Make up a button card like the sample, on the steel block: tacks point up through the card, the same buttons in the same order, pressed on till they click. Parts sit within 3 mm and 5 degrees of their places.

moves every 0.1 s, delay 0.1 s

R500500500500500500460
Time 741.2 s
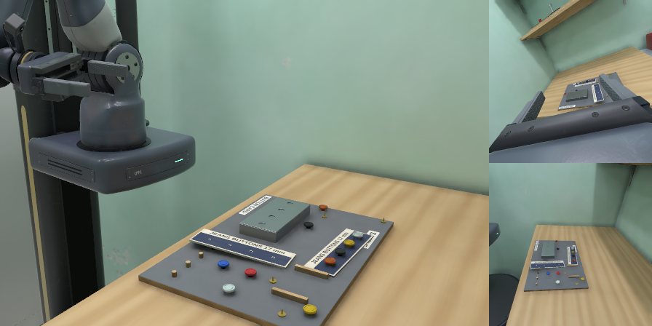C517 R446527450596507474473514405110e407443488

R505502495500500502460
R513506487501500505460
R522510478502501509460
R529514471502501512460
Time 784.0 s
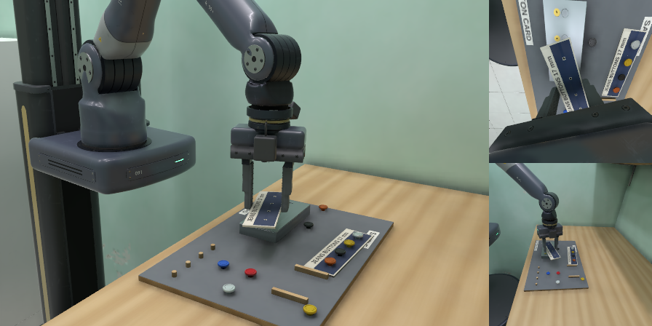C517 R510574429499600496599500483047e469457475

R503499504500481500500
R503499505500482500500
R503499505500482500500
R503500504500482500500
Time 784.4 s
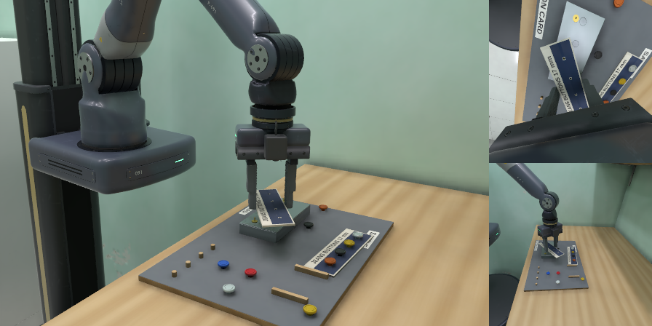C517 R512574430500600496599500512047e469457475

R503500504500481500500
R503499504500481499500
R503499504501481499500
R502499504501481500500
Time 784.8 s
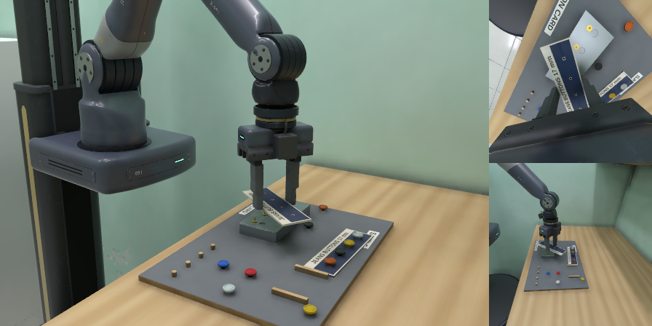C517 R514574432502600497590500543047e470456476

R502499504500482500500
R503499505500481500500
R503500505500481500500
R503500504500482500500
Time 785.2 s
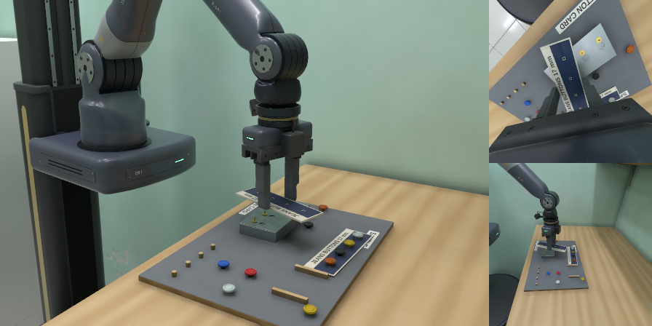C517 R515574434502600498576500565047e470456476

R503499504500481500500
R503499504500481500500
R503499504500482500500
R503500504500482500500
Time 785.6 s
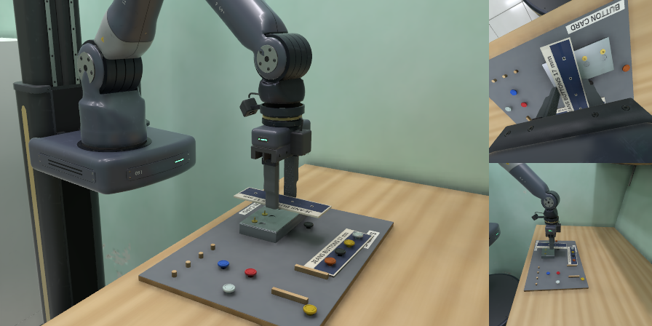C517 R517574436502600499555500584047e471457477

R502500505500482500500
R502499505500481500500
R503499505499481500500
R503499504499482500500
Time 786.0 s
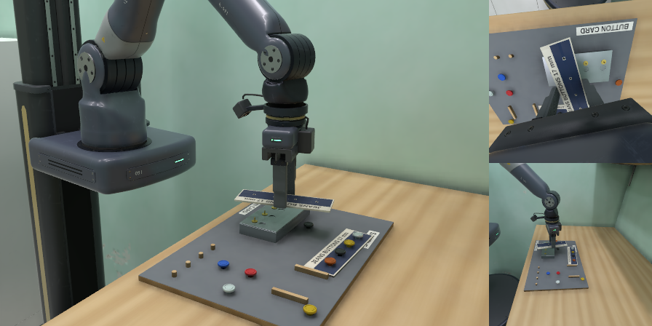C517 R518574437502600500529500596047e472457478

R503499504500482501500
R503499504500481501500
R502500504500481500500
R502500504500481500500
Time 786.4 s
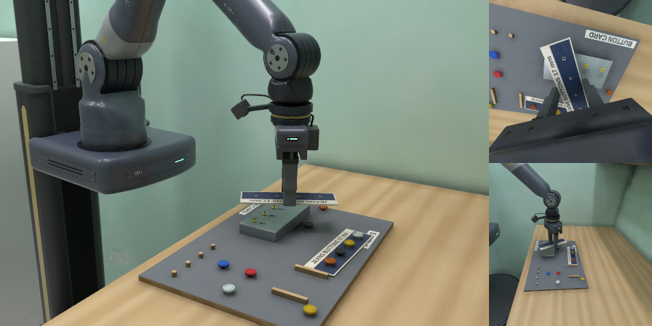C517 R520574439501600500500500600047e473457479

R503500505500481500500
R503500505500481500500
R502501504500483500500
R501501502500490500500
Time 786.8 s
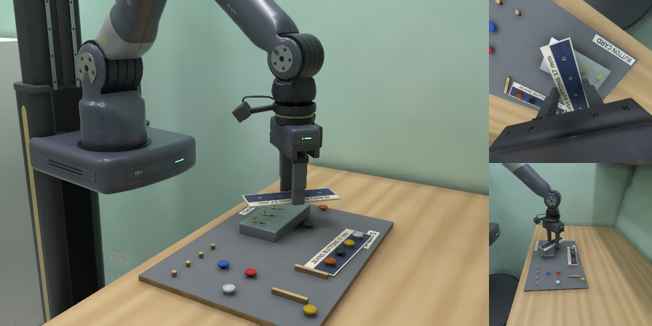C517 R522574441501600500472500596047e474457479

R500500501500497500500
hold
R499499500
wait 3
R499499499
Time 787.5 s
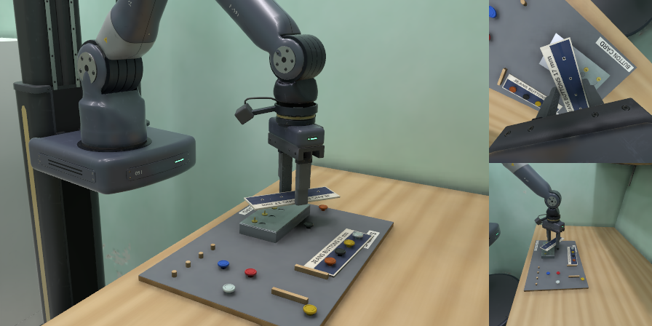C517 R522574442501600501463500593047e474457479

hold
hold
hold
R500501502500492500500
R502503504500484500500
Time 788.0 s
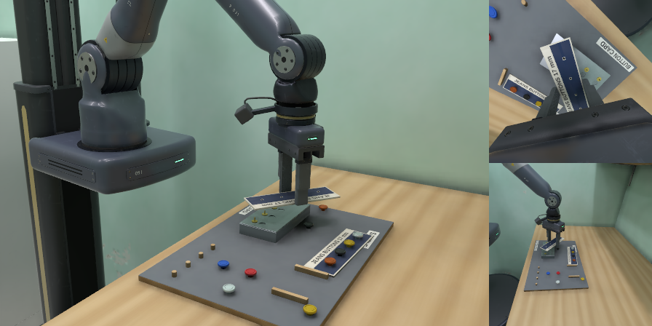C517 R522574441501600501463500593047e474457479

R503504505500481500500
R503504505500481500500
R503503504500481500500
R502503504499481500500
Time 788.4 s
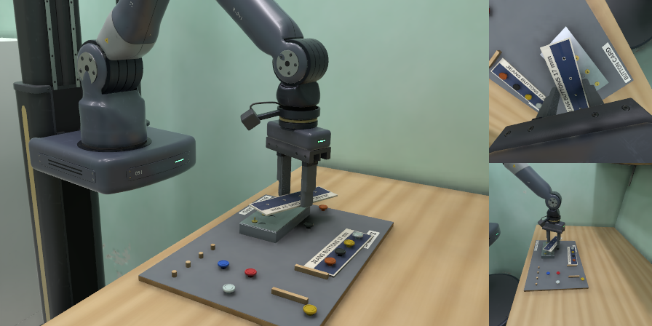C517 R523576443500600501440499580047e476458479

R502503504499483500500
R502503504500485500500
R502503503500488500500
R501502502500490500500
